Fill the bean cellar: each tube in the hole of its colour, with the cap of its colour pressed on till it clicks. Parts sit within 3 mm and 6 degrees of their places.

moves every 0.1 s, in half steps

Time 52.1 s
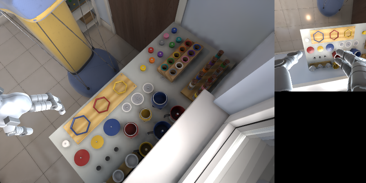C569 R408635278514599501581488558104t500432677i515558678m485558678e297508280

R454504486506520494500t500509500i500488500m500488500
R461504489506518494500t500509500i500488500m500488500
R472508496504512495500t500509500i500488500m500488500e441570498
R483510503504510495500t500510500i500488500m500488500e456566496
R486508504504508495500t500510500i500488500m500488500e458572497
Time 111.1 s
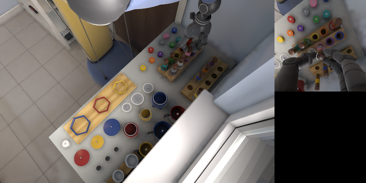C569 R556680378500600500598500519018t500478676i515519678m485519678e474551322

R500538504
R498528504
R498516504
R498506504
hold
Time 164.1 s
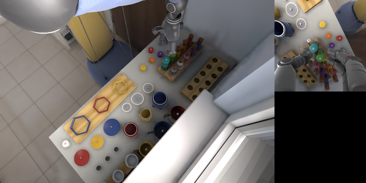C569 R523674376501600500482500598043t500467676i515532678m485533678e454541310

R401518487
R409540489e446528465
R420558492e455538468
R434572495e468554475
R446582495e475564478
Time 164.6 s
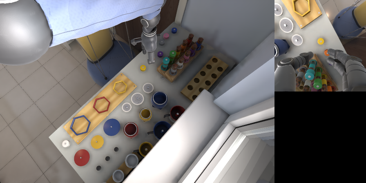C569 R501689373500600500482500598043t500467676i515532678m485533678e441549301

R460590496e485570483
R473590498e494572490
R485572502e500558496
R492548502e498540497
R498520501e496522498
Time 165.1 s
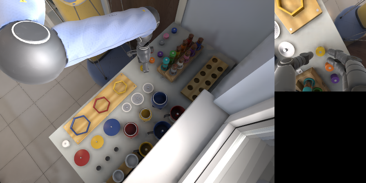C569 R496709371500600500482500598043t500467676i515532678m485533678e440565299

R499506503e496508498
hold
hold
R497512499t500503500i500496500m500496500
R496524498t500504500m500495500
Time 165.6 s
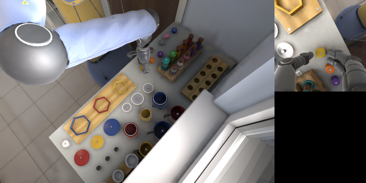C569 R495710371500600500482500598042t500468676i515531678m485532678e440567299

R496522498t500504500i500496500m500495500
R498512501t500504500i500496500m500495500
R499504503t500504500i500496500m500495500
Rt500504500i500496500m500495500
Rt500504500i500496500m500495500
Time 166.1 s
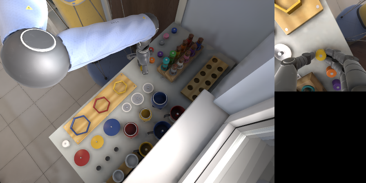C569 R495714371500600500482500598029t500474677i515525678m485525678e440570299

R501494502t500499500i500496500m500501500
R502480503t500507498i500495499m500494498
R505462504t500523490i500484494m500482493
R513438506t500530487i500479492m500477491e498456501
R525420511i500479492e506442506
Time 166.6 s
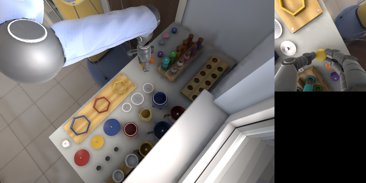C569 R497704371500600500482500598024t500477675i515523678m485523678e440564299

R541416518t500529487i500477491m500475491e516440511
R553422522t500532485i500474489m500472489e527450519
R566432524t500535482i500471487m500469487e539458526
R574442526t500537480i500469486m500468486e545464529
R580454529e553474534
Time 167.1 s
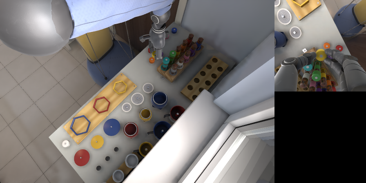C569 R512687376500600500482500598023t500477675i515523677m485523678e449550305

R584466531e556484534
R588476534e561492540
R590488533e562500542
R590498533e563512544
R581504531e557514540
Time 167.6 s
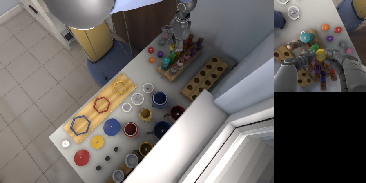C569 R539682386499600500482500598023t500477675i515523677m485523678e467548317

R561510524e542514531
R538514517
R517508509
hold
R499498503
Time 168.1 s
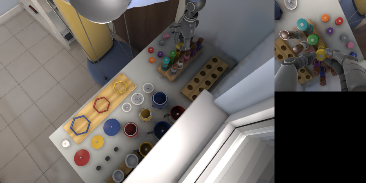C569 R546684388500600500482500598023t500477675i515523677m485523678e475550323

hold
hold
R500502504
R500508504
R499510503
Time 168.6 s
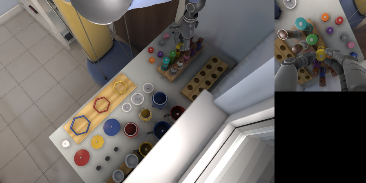C569 R546686388500600500482500598023t500477675i515523677m485523678e475551323

R499508503
R499508503
R499510503
R499510503
R499508503
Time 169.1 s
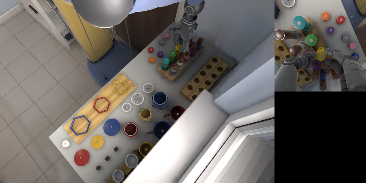C569 R546689388500600500482500598023t500477675i515523677m485523678e475553323

R500508504
R499512503
R499516503
R499520503
R499522503
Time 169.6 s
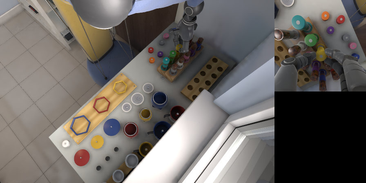C569 R546690388500600500482500598023t500477675i515522677m485522677e475554323

R501498502
hold
hold
hold
hold
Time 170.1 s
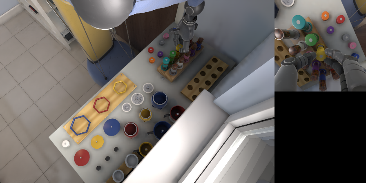C569 R547689388500600500482500598023t500477675i515523677m485522677e475554323

hold
R499498503500500500500
hold
hold
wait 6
R499500503t500520492i500484495m500484494
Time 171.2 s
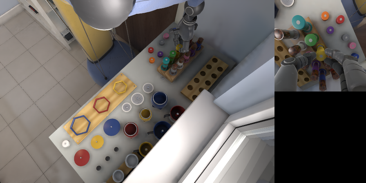C569 R546689389500600501482499598023t500477675i515523677m485523677e475554323

R498502501497498499500t500501500i500499500m500499500
Rt500499500i500501500m500501500
Rt500498500i500502500m500502500
R500502504500498500500t500497500i500503500m500503500
R500498504t500494500i500506500m500507500
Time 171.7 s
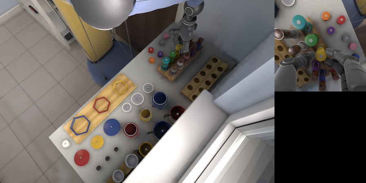C569 R546690388500600500481500598031t500472676i515526678m485526678e475554323

R499478503500500500500t500493500i500507500m500507500
R497458502500502500500t500496500i500505500m500505500
R479446501
R460444499t500499501
R435468497e456474470
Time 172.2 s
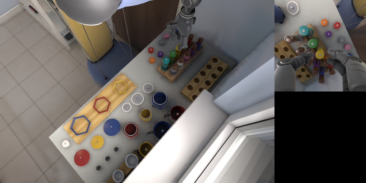C569 R540678388501600500481500598043t500467676i515532678m485532678e470548320

R413502494
R407530493
R413546494
R422562495
R432574496e477554477
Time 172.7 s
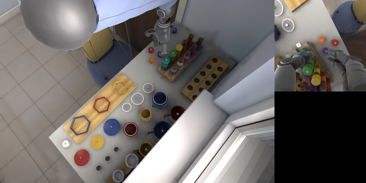C569 R517691385500600500481500598044t500466677i515532678m485532678e459553310

R448584499e484558481
R463586501
R479570501
R494548501
R497524502
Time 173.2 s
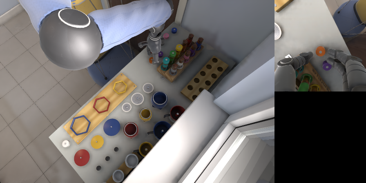C569 R510709385500600500481500598044t500466677i515532678m485532678e457568308

hold
hold
hold
R499512498t500504500i500497500m500496500
R498526497t500505500i500496500m500495500
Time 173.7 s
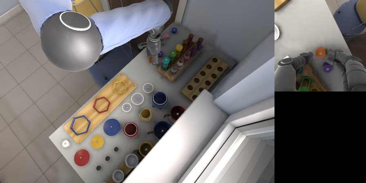C569 R509712384500600500482500598040t500468677i515531678m485530678e457569308

R497522499t500505500i500496500
R498512501t500505500i500496500m500496500
R499504503t500505500i500496500m500496500
Rt500505500i500496500m500496500
Rt500501500i500496500m500495500
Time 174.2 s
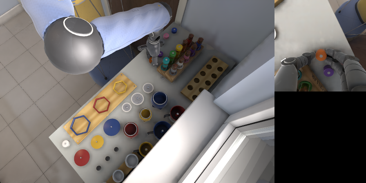C569 R509715384500600500481500598029t500474677i515526678m485525678e457572308

R500494504t500507498i500496499m500495499
R502476503t500523490i500484494m500484494e500480500
R505454504t500537481i500474489m500473488
R513428506t500539478i500470487m500470486
R525408511t500538479i500469487m500469486
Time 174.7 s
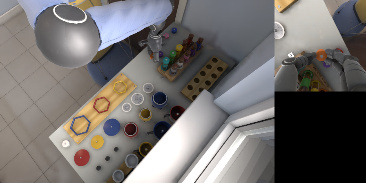C569 R511703385500600500481500598024t500478675i515525677m485524677e457565308

R541406515t500537480e514432515
R558414519498500501500
R575430525
R587448529
R596470531e557484545
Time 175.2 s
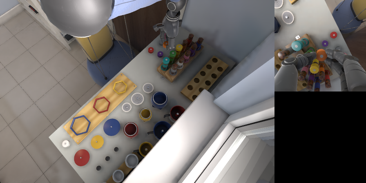C569 R531684391500600500481500598024t500478675i515524677m485523677e466551316

R599488534e563496551
R602496534e565508554
R596500531e559512551
R573504524
R545508517
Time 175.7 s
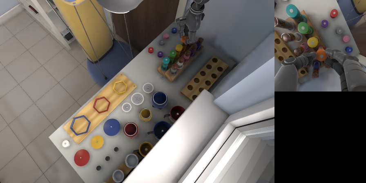C569 R554684398499600500481500598024t500478675i515524677m485523677e483551330

R520504509
R504500502
hold
hold
R500500504
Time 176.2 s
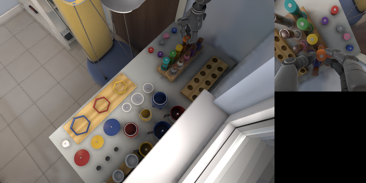C569 R556685398500600500481500598024t500478675i515524677m485523677e484552332

R499504503
R498508501
R498508501
R499508503
R499510503
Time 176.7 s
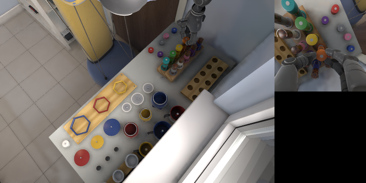C569 R556687398500600500481500598024t500478675i515524677m485523677e484554332

R499510503
R501508502
R501508502
R499508503
R499510503
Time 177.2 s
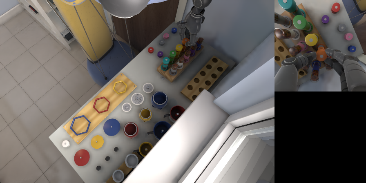C569 R556689398500600500481500598024t500478675i515524677m485523677e485556332

R499514503
R499516503
R499522503t500536481i500468486
R499524503t500537480i500470488m500470488
R501498502
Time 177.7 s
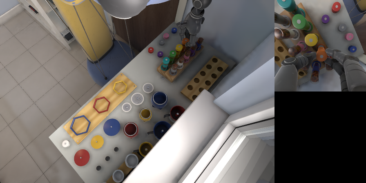C569 R556690398500600500481500598023t500478675i515525677m485523677e485557332

R499498503
hold
hold
hold
hold
